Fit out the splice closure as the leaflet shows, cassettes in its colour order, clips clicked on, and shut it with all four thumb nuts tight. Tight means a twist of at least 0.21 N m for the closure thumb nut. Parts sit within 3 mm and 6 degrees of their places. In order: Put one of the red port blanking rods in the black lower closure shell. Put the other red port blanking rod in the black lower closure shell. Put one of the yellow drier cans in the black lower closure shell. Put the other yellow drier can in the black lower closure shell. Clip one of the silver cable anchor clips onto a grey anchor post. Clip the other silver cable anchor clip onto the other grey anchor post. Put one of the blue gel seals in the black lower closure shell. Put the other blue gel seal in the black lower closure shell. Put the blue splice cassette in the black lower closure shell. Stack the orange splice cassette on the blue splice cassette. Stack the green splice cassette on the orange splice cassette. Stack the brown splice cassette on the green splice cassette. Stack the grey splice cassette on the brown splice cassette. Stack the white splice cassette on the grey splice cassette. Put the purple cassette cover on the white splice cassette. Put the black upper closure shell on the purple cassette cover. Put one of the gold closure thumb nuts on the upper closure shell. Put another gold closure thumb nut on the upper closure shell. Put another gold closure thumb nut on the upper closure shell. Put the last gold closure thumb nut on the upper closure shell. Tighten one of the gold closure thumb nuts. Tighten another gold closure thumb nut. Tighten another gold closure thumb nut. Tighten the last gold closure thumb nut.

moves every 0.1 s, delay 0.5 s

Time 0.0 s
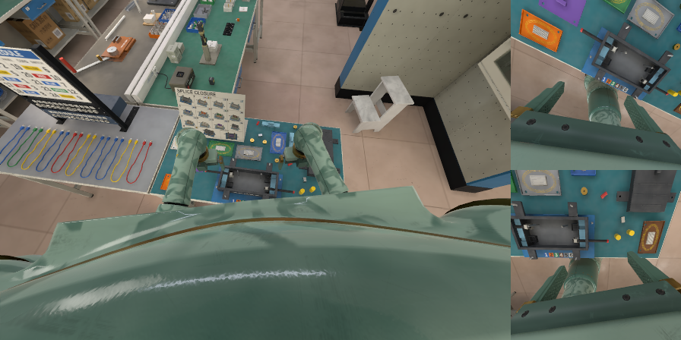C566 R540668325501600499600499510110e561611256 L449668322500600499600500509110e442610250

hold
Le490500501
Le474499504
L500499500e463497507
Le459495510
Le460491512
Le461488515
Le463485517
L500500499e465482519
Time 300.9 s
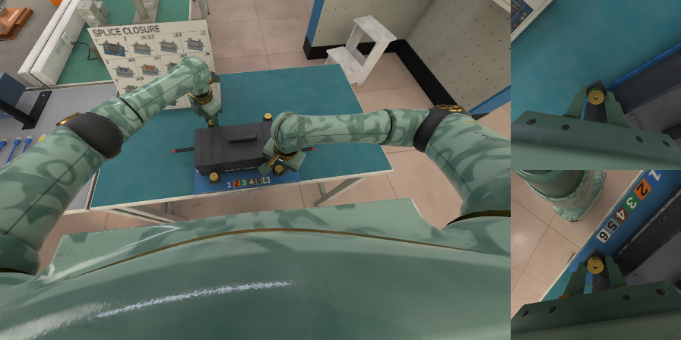C566 R519637307500600500409500541035e590572301 L457637358500600500583500444035e420570296

R500500499500440500500 L500500499500440500500
R500500500501440499500 L500499499500440500500
R500500500501448499465 L500500499500448499465
R500499499500489500500 L500499500500489500500
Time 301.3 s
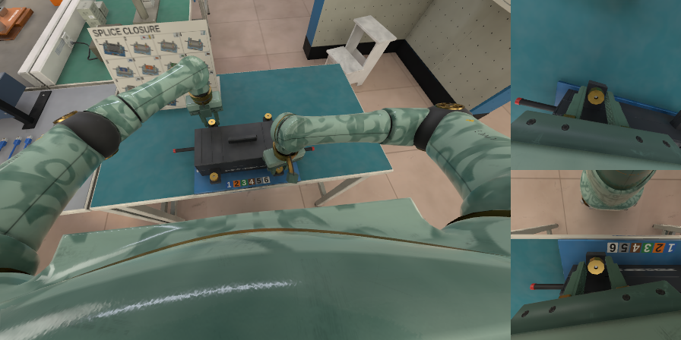C566 R519637307500600500411500455035e590571301 L456637358500600500595500530035e419569297

R500499499500534501500 L500500500500533500500
R501499500500556501500 L500499499500556500500
R501499500499560501500 L500499499501561500500e498498501
R501499500499561501500 L500499499501561501500
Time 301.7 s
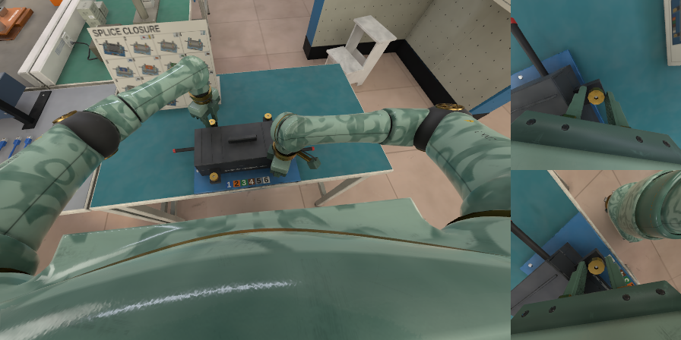C566 R519637307500600501478501402035e590571301 L456636358500600500538500592035e419569297

R501499500500561501500 L500499499501560501500
R501499500500561501500 L500499499500561501500
R500499500500561501500e501503498 L500499500500561501500
R500499500499561501500 L500499500500560501500
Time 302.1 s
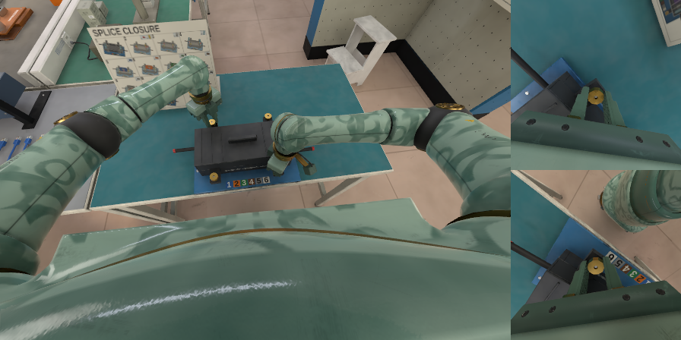C566 R519637307500600500437500422027e590571301 L457637357501600500575500566026e419569296

R500499500499561501500 L500499500500560501500
R500499500500560501500 L500499500501561501500
R500499500500561501500 L500499500501561501500
R500499500500561501500 L500499500501561501500
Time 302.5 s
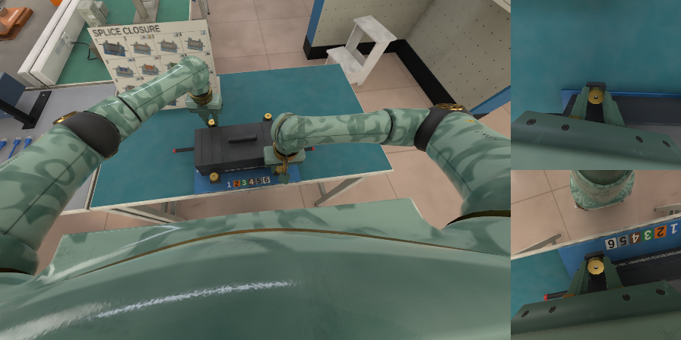C566 R519637307500600501400500501027e590571301 L457637358500600500598500482025e419569297

R500499500500560501500e501503497 L500499500501561501500
R500499500500561501500 L500499500502561501500
R500499500500561501500 L500499499502560500500
R500499500500560501500 L500499499501560500500
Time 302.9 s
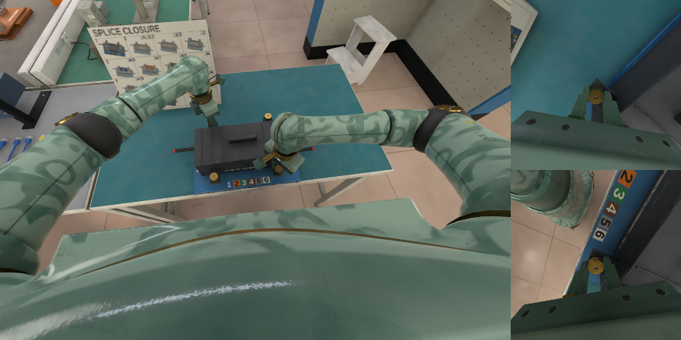C566 R519637307500600500438500578027e590572301 L457637358501600500548499412025e420570296

R500499500500560501500 L500499499501561500500
R500499500500560501500 L500499499501560500500e497499501
R500499500500561501500 L500499499501561500500
R500499500500561501500 L500499499501561500500
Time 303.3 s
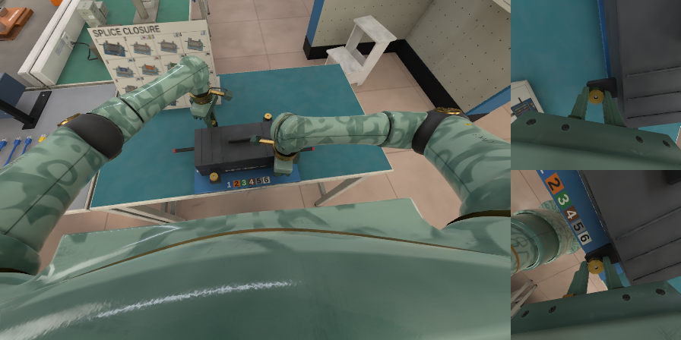C566 R519638307500600500523500597027e590573300 L456637358500600500462500408025e420570296

R500499500500561502500 L500499499502561500500
R500499500500561502500e502503496 L500499499501561500500
R500499500500556501500 L500499499501556500500
R500499500500535501500 L500499499501535500500
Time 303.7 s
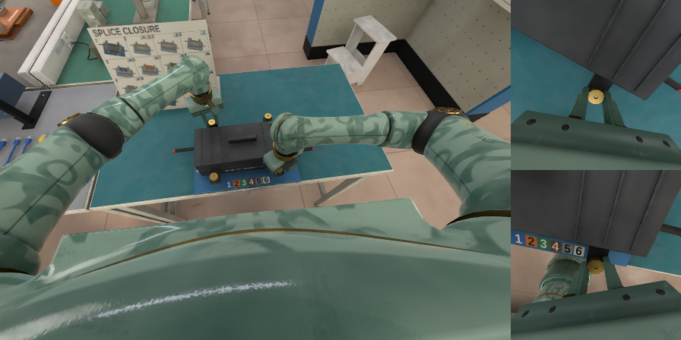C566 R519637307501600500590499544027e590573300 L457637358500600499404500471025e420570296

R500499500501513501500 L500499499500513500500
hold
hold
R501499500501475500510 L500499499500475500510
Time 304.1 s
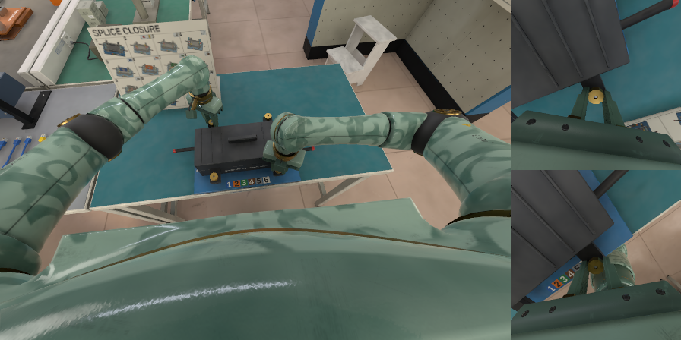C566 R519637307500600500591500458027e590573300 L457637358500600500418500557025e420570296

R501499500501450500508 L500499499500450500500
R500499500501440500500 L500499499500441500500
R500499499500439499500 L500499500500440499500e498497501
R500499499500439499500 L499500500500439499500
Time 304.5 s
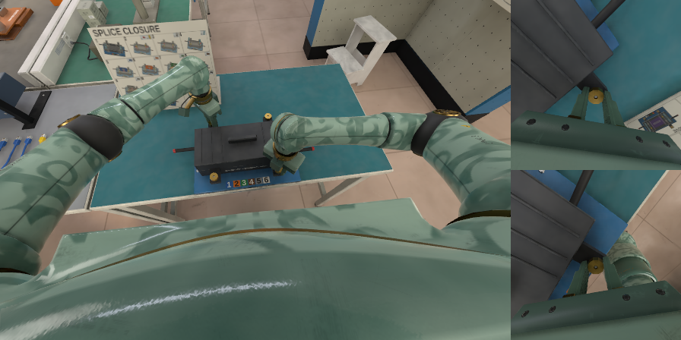C566 R519637307500600500580500439027e590574300 L457637358500600500431500573025e420571296

R500500500500439499500 L499500500499439500500
R500500500501440499500 L500500499499440500500
R500499500501440500500e500502499 L501499500500439499500
R500499499500439499500 L500499499500439499500
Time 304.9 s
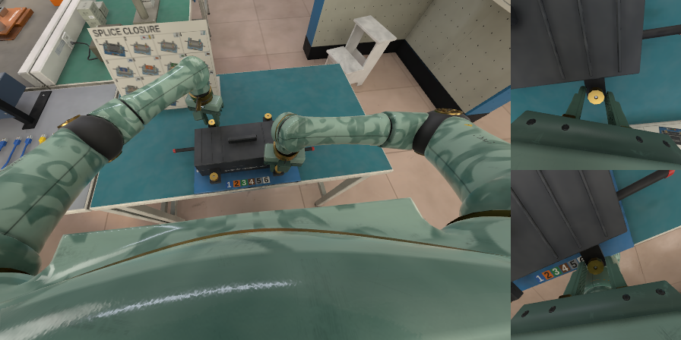C566 R519637307500600501600500504035e591573300 L457637358500600500401500513035e420571296

R500500499500440499500 L499499499499440500500
R500500500501440499500 L500499500499440500500
R500500500501439500500 L501500500500439499500
R500499500501439499500 L500500499500439499500e498497501
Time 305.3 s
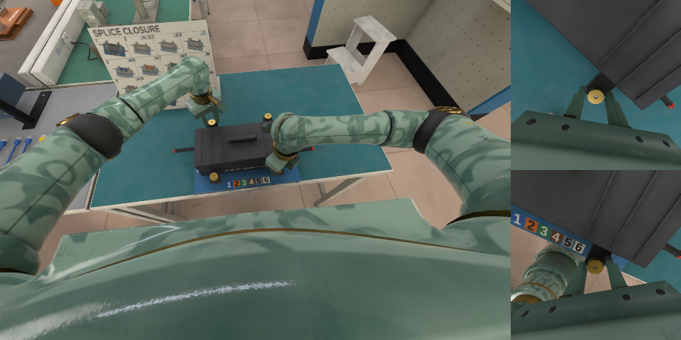C566 R519637307500600501560500580035e590572301 L457637358500600500428500431035e420570296

R500499499501440499500 L499499499499440500500
R500500499500440499500 L499499500499440500500
R500500499500440499500e500502499 L501500500500440499500
R500499500500439499500 L501499500500439499500
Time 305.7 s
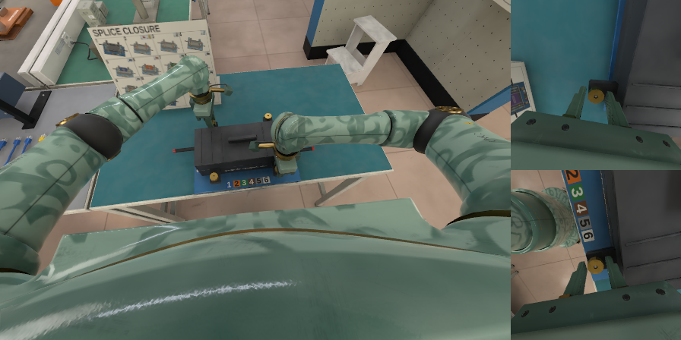C566 R519637307500600500475500597035e590572301 L457636358500600500509500400035e420570296

R500500499501439500500 L500499499499439499500
R500500500501440500500 L500499499499440500500
R500500499500440499500 L500500499500440500500
R500499500500440499500 L500499500500440500500
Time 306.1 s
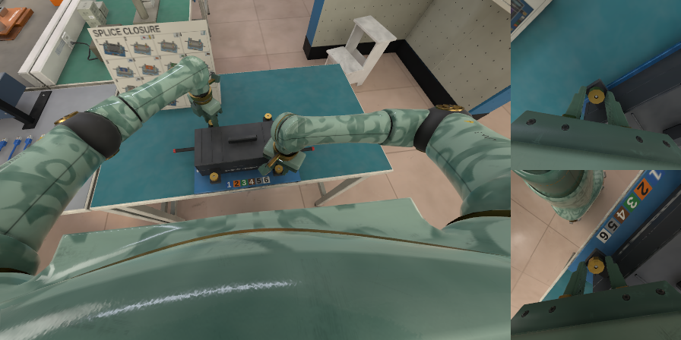C566 R519637307500600500409500542035e590572301 L456637358500600500583500444035e419569297

R500499500501440500500 L500499500500440499500e498497501
R500499500501440500500 L500499500500440499500
R500500499500448499465 L500500499500448500465
R500500500500489500500 L500500499500489500500
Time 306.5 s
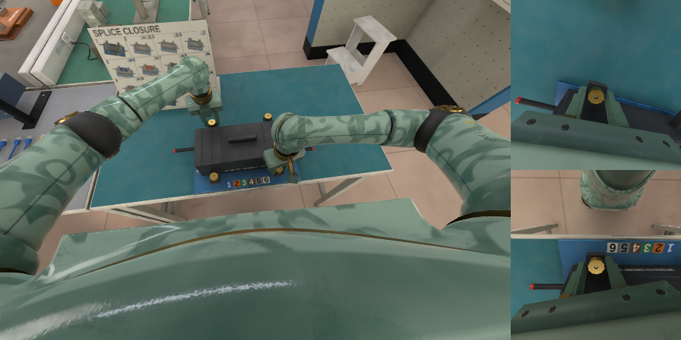C566 R519637307500600500411500455035e590572301 L457637358500600500595500530035e420569297

R500500500500534500500 L500500500500534500500
R500500500500557500500e500504498 L500499500500557500500
R500500500500560501500 L500499499501561500500
R500500500500561501500 L500499499501561500500
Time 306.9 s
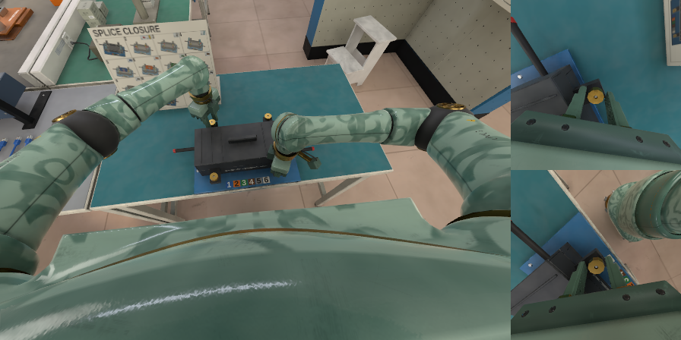C566 R519637307500600500478500402032e590571301 L456637358500600500538500593035e419569297

R500500500500561501500 L500499499500560501500
R500500500500561501500 L500499499500560501500
R500499501500560502500 L500499500500560501500
R500499501500561502500 L500499500501561501500
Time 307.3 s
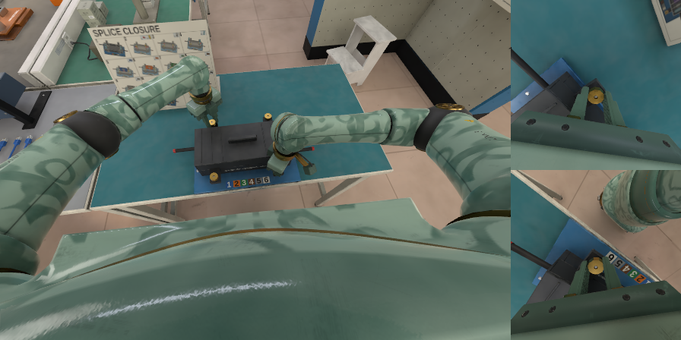C566 R519637307500600500437500423025e590571301 L457637358500600500575500566027e419569297

R500499501500560502500 L500499500501560501500
R500499500500560502500 L500499499501561501500e498498501
R501499500500560502500 L500499499501560501500
R501499500500561502500 L500499499501561501500
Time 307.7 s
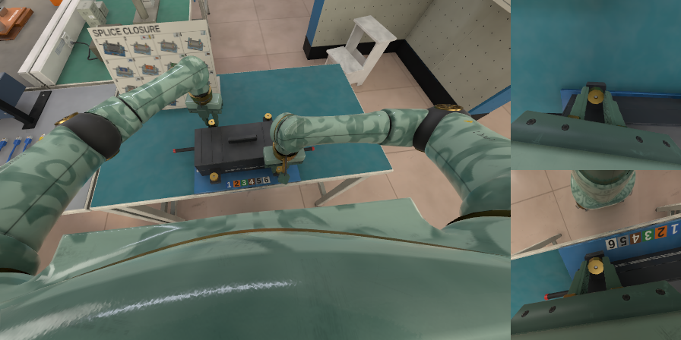C566 R519637307501600500400501501025e590572301 L457637358501600500598499483027e419570296

R501499500500561501500e501504497 L500499499501561501500
R501499500500560501500 L500499500501560501500
R501499500500561501500 L500499499501561501500
R501499500500561501500 L500499499501560501500
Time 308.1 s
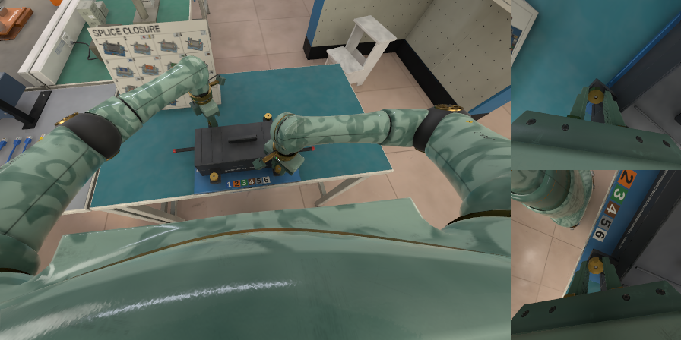C566 R519637307501600500437500578025e590572301 L457637357501600500548500413027e420570296

R501499500500560501500 L500499499501560500500
R501499500500560501500 L500499499501561500500
R501499500500561501500 L500499499501561500500
R501499500500561502500 L500499499501561500500
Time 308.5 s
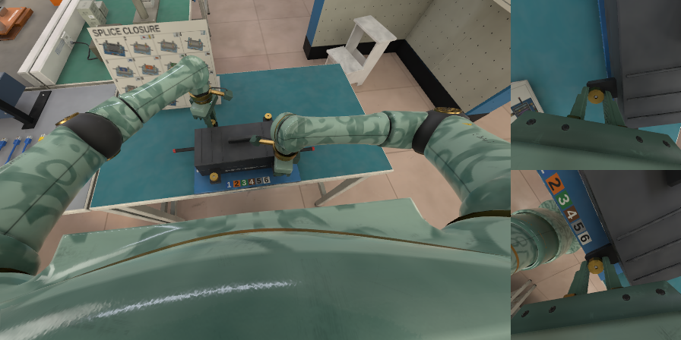C566 R519637307500600500522500598025e590573300 L457637358501600500462500407027e420570296

R501499500500560502500 L500499499501560500500
R500499500500561502500e502504497 L500499499501561501500e498497501
R500499500500557501500 L500499499500556501500
R500499500500536502500 L500499499500536501500
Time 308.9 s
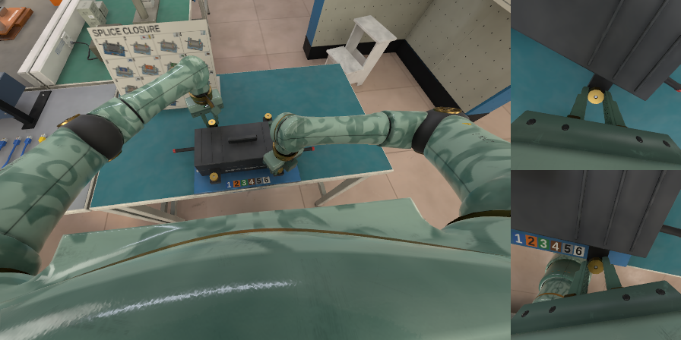C566 R519637307501600500590499544025e590573300 L457637357500600500404500472027e420570296

R500499500500513501500 L500499499500514500500
hold
hold
R500499500501475501510 L500499499500475500510
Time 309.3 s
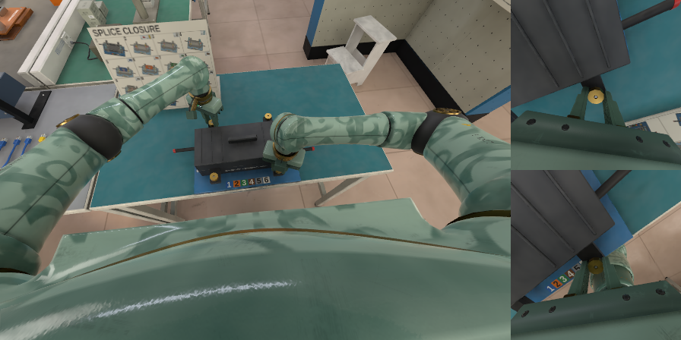C566 R519637307501600500595499469025e590573300 L457637358501600500412500547027e420570296

R500499500501450500500 L500499499500450500508
R500499499500440500500 L500499499500439500500
R500500499500439499500 L500499500500439499500
R500500500501439499500 L500499500500439499500
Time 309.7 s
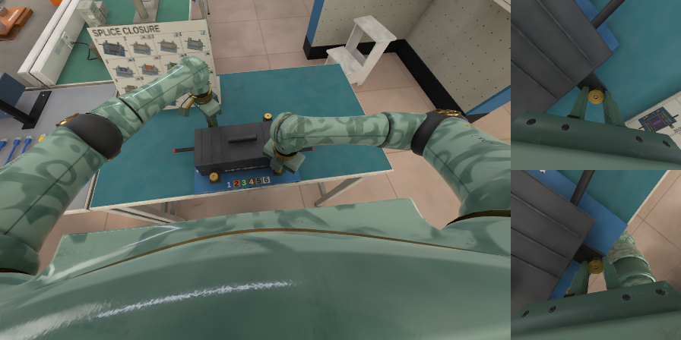C566 R519637307501600500580500440025e590574300 L457637358500600500432500573027e420570296

R500499500501439499500 L500500500499439500500
R500499499500440499500e500501499 L500500500499439500500
R500500499500440499500 L500499500500440500500
R500500500500439499500 L500499499500440500500
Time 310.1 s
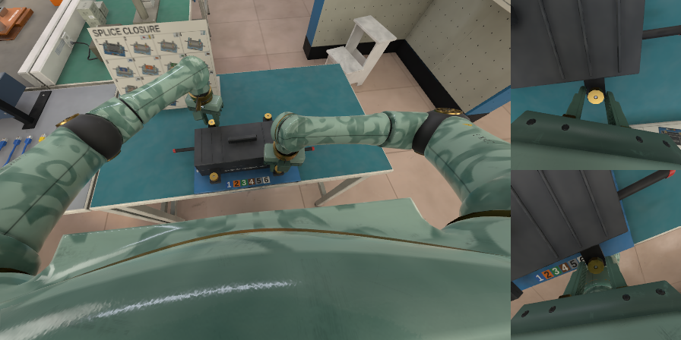C566 R519637307500600500600500504035e590573300 L457637357500600500401500513035e420570296

R500499500501439499500 L500500499500440499500e498498501
R500499500501440500500 L500500499500439499500
R500500499500440499500 L500499500499439500500
R500500499500439499500 L500499499499439500500
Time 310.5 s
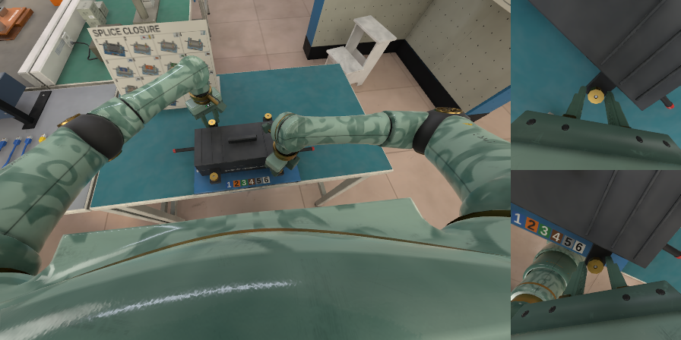C566 R519637307500600500559500580035e590573300 L457637358500600500428500430035e420570296

R500499500501440499500 L500499500500440499500
R500499500501440500500 L500500499500440499500
R500500499500439499500 L500500499499440499500
R500500499500440499500e500502499 L500499500499440500500e499497502
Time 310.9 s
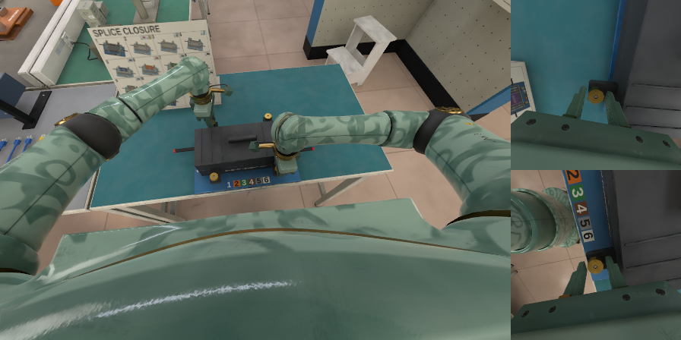C566 R519637307500600500474500597035e591573300 L457637358500600501510501400035e419570296

R500500500501440500500 L500499500500439500500
R500500500501439500500 L500499500500439500500
R500499499501439499500 L500499499500440499500
R500499499500439499500 L500499499500439499500
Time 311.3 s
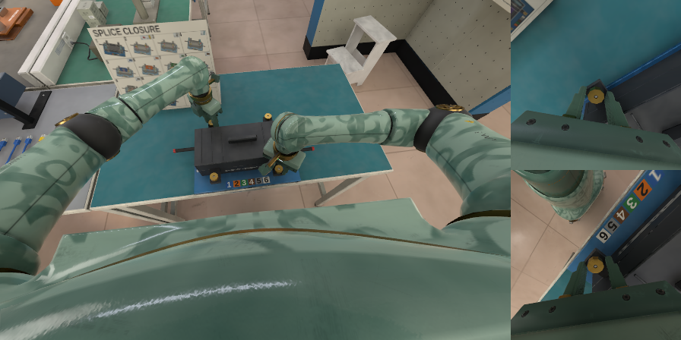C566 R519637307500600500409500541035e590572301 L457637358500600500583500445035e419570296

R500499500500440499500 L499500500500440499500
R500500500501440499500 L500500500499440499500
R500500500501448500465 L500499499499448499465
R500499499500489500500 L500499499500489500500e499497501
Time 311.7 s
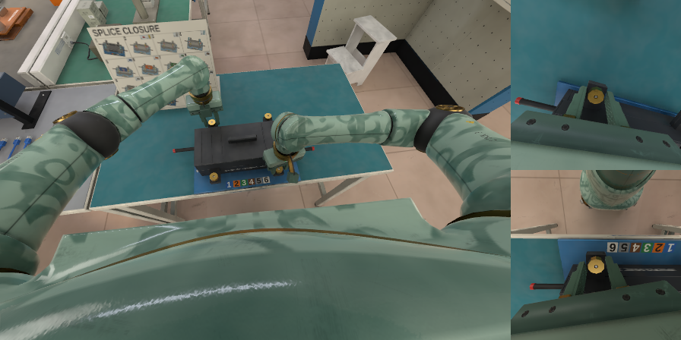C566 R519637307500600501411500454035e590572301 L457636358500600500595500530035e419569297

R500499499499534500500 L500499499501534501500
R501499500500557501500e501503498 L500499499501556501500
R501499500500561501500 L500499499501561500500
R501499500500560501500 L500499499501561500500
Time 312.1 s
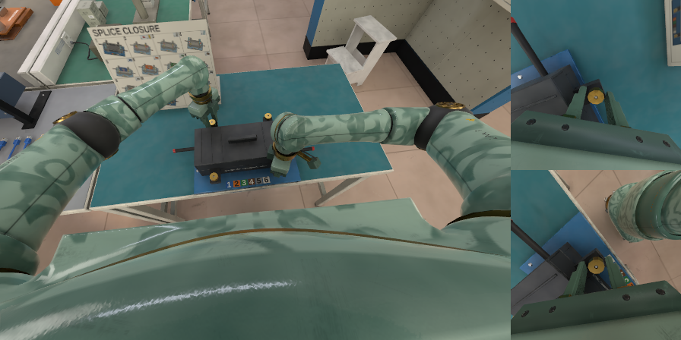C566 R519637307500600501479501402035e590571302 L457637357501600500537500593032e419569297

R501499500499561501500 L500499499501562501500
R501499500499560501500 L500499499501561501500
R500499500500561501500 L500499499501561501500
R500499500500561501500 L500499499500561501500
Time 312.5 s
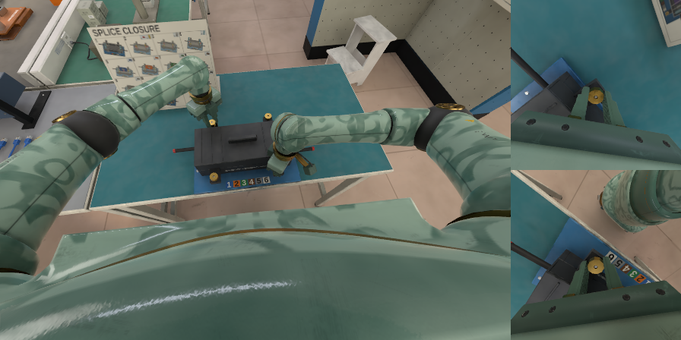C566 R519637307500600500446500416027e590571301 L457637357500600500567500575025e419569297

R500499500500560501500e501503497 L500499499500561501500
R500499500500560501500 L500499499501561501500
R500499500500561501500 L500499499501561501500
R500499500500561501500 L500499499501560501500
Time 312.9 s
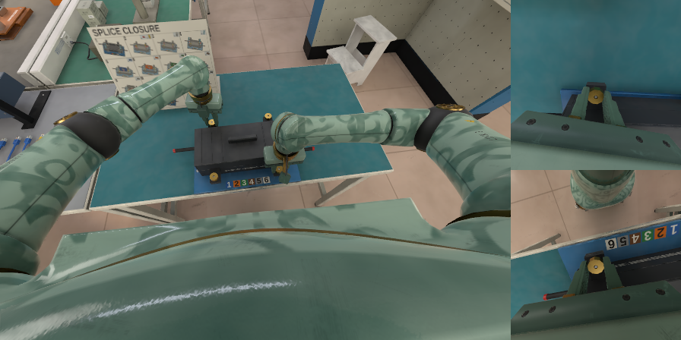C566 R519637307500600500401500489027e590571301 L457636357500600500600500495025e419570296

R500499500500561501500 L500499499501560501500
R500499500500560501500 L500499499501561501500e498497501
R500499500500560501500 L500499500501561501500
R500499500500561501500 L500499500501561501500
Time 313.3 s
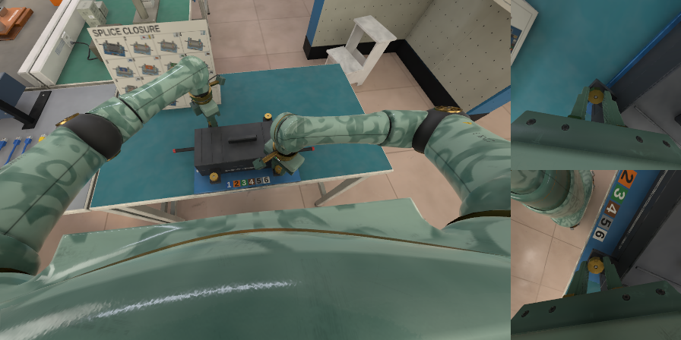C566 R519637307501600500429500571027e590572301 L457637358501600500558499419025e420570296

R500499500500561501500e502503497 L500499500502560500500
R500499500500560501500 L500498500502560500500
R500499500500560501500 L500498500501560500500
R500499500500561502500 L500498500501561500500
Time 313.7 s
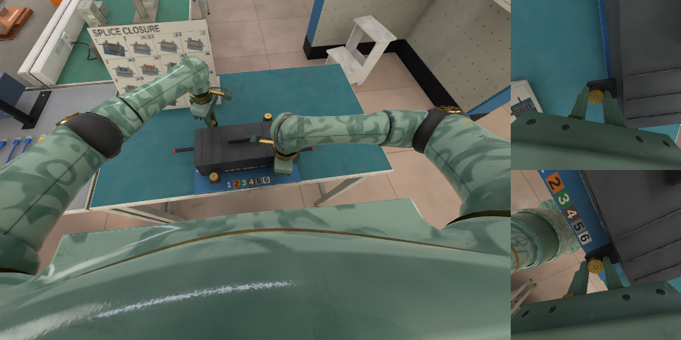C566 R519637307501600500510500599027e590572301 L457637357501600499473500404025e420570296

R500498500500561502500 L500498500501560500500
R500498500500560501500 L500498500501560500500
R500499500500557501500 L500498500501557500500
R500498500500536501500 L500498500501536500500
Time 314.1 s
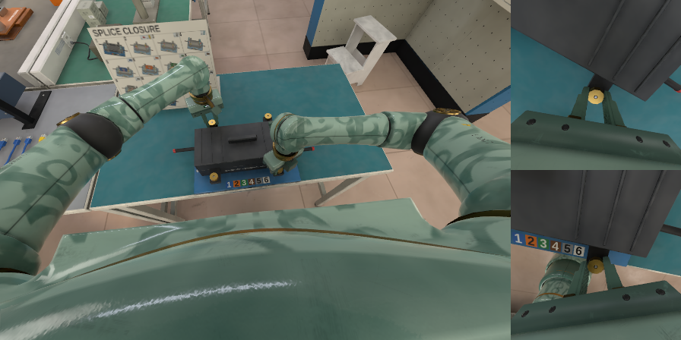C566 R519637307501600500590499544027e590573300 L457637357500600499404500471025e420570296

L500498500501513500500
hold
hold
hold
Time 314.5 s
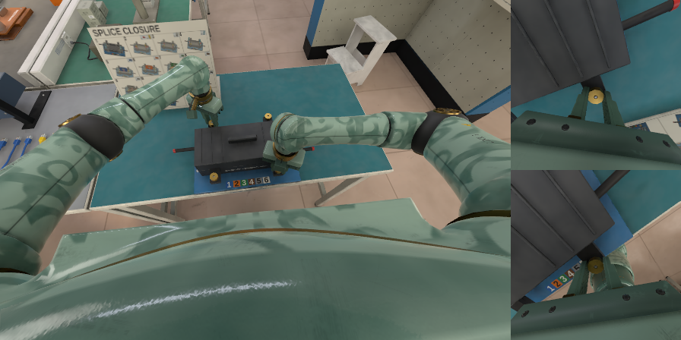C566 R519637307501600500591500458027e590573300 L457637357500600499417500556025e420571296

hold
L500497500
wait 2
R501498500501475500510 L500497500501475500510
R501498500501450500508 L500497500501451500500
R500499499501440500500e501502498 L500497500501440499500e496497501
R500500500500440500500 L500500499500439499500
R500500500500439499500 L500500499499439500500
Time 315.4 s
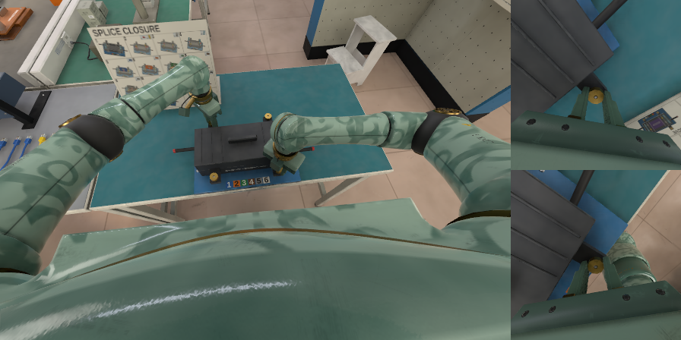C566 R519637307500600500580500440027e590573300 L457637357500600499430500572025e420571296

R500500499501439499500 L500500499499440500500
R500500499501439499500 L501500500500440500500
R500500499501440499500 L500500499500439499500
R500499500500440499500 L500499499500439499500
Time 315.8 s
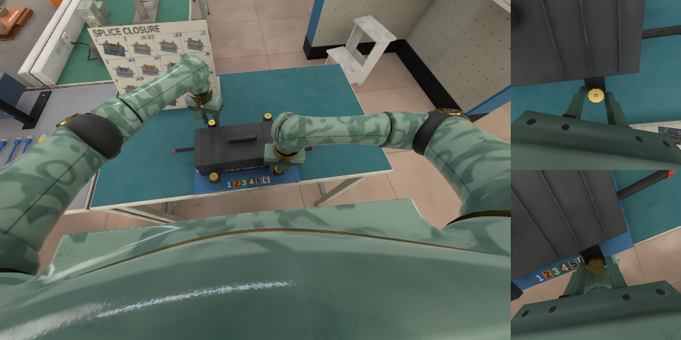C566 R519637307500600501600500504035e591573300 L456636358500600501401500512035e420570296

R500499500500440499500 L500499499499440500500
R500500500501440499500e500502499 L500500500499440500500e500497502
R500500499501439499500 L500500500500440500500
R500499499500439499500 L500499499500439500500
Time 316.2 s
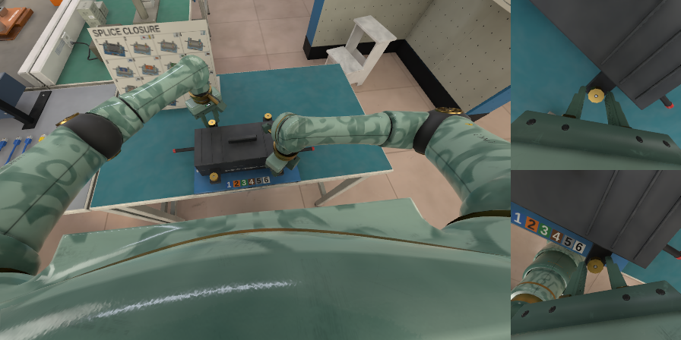C566 R519637307500600501559500581035e591573300 L457636358500600500428500430035e420570296

R500499500500439499500 L500499499500439499500
R500500500501440500500 L500499500499439499500
R500500499501440500500 L500500500499440499500
R500500499501440499500 L500499500500440500500
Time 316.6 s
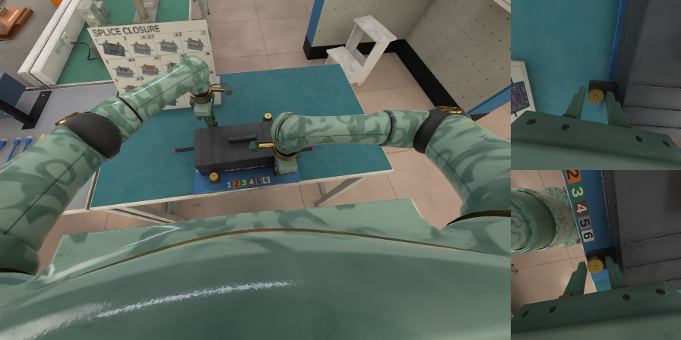C566 R519637307500600500475500597035e590572301 L457636358500600500510500400035e420570296

R500499500500439499500 L500499499500440500500
R500499500500439499500 L500499499500439499500e498496501
R500499500501439500500 L500500499500439499500
R500500500501439500500e501502498 L499499500500439499500
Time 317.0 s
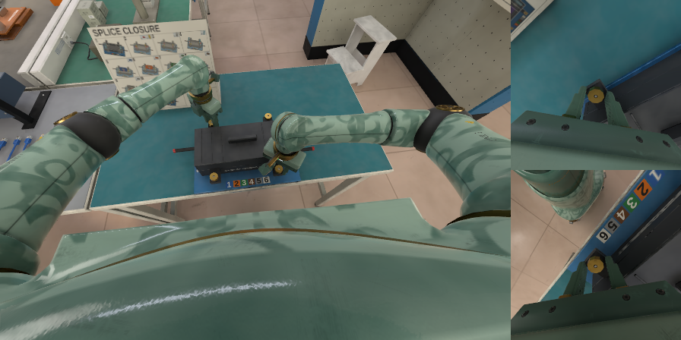C566 R519637307500600500409499541035e591572301 L457636358500600500584500445035e419570296

R500500499501439499500 L500500500499439499500
R500499499500440499500 L500499500499439499500
R500499500500448499465 L500499499500448500465
R500500500500488500500 L500499499500489500500
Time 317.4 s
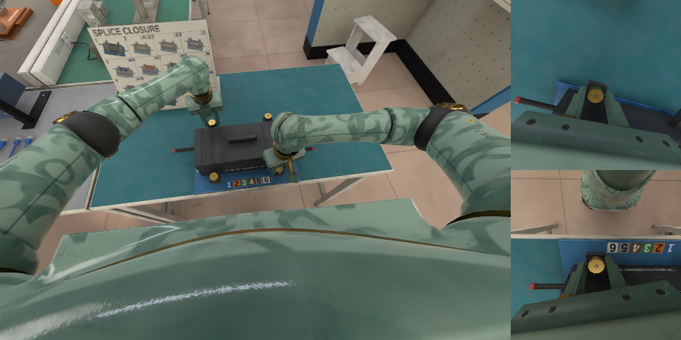C566 R519637307500600500411500455035e590571302 L457636358500600501595500531035e419569297

R500500499500533501500 L500500500500533500500
R500500500500555501500 L501500500500555500500
R500500500500560501500 L500500499501560500500
R500500500500560500500e500504498 L500500499501560500500
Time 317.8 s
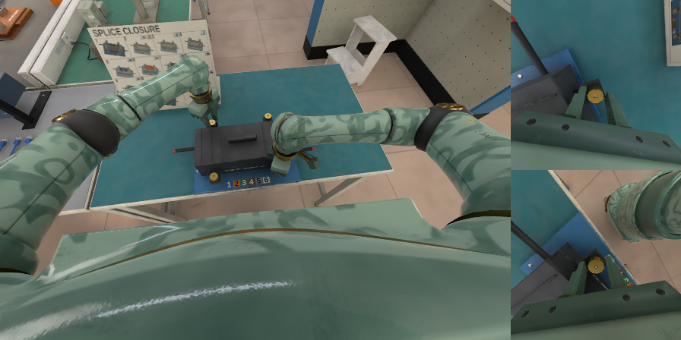C566 R519637307500600500469500405035e590571301 L457636358500600500546500589035e419569297

R500499500500560500500 L500500499501560501500
R500499500499560501500 L500500499500560501500
R500499500499559501500 L500500499500559501500
R500499500500559501500 L500500499500559501500e500498501
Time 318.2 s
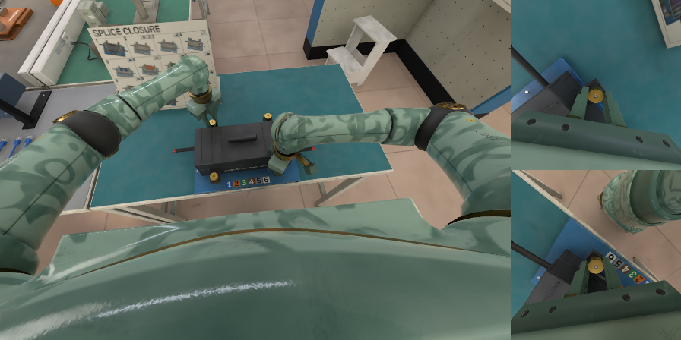C566 R519637307500600500438500421026e590571302 L457636358500600500574500568027e419569297

R500499500500560501500 L500499499501560501500
R500499500500560502500 L500499499501560501500
R500499500500560502500 L500499499501561501500
R500499500500560502500 L500499499501560501500
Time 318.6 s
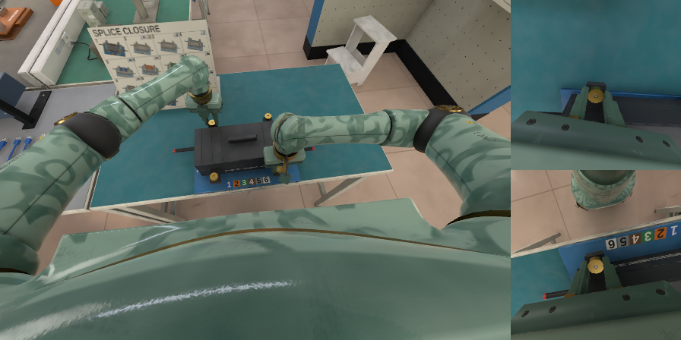C566 R519637307500600500400500498025e590572301 L457636358501600500599499486027e419570296

R500499500500559501500 L500499500501559501500
R500499500500560501500e501503497 L500499500501560501500
R500499500500560501500 L500499500501560501500
R500499500500560501500 L500499500501560501500
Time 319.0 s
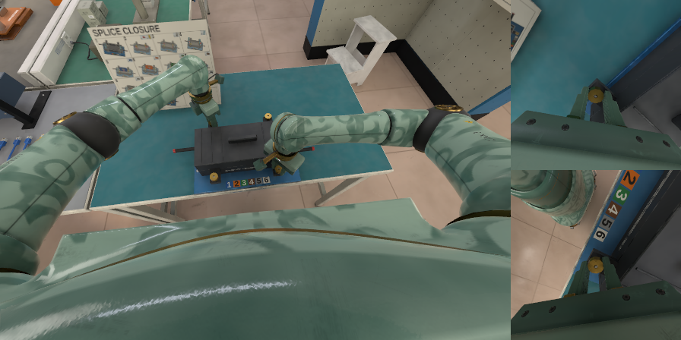C566 R519637307500600500435500576025e590572301 L457636358501600500552499415027e419569296

R500499500500559502500 L500499500502559500500
R500499500500560502500 L500499500501560500500
R500499500500556501500 L500499500501556500500
R500499500500535501500 L500499500501535500500
